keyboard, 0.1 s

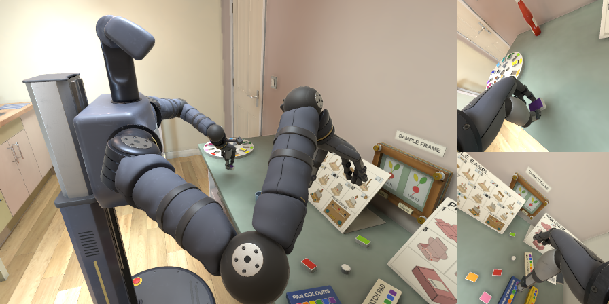R 242 313 528, 0 100 0, 97 0 24, 96, tips 15 -12 123, 21 106 124, 4 106 125, -13 107 122, -28 104 102. L -2 546 1074, 0 100 0, -43 0 -90, 10, tips 15 -29 124, 15 -63 126, 6 -44 68, -10 -40 59, -21 -39 54. Base. Camera 604, -1 41 91, 100 2 0

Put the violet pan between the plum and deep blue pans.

L> a6 r2 w24 x10
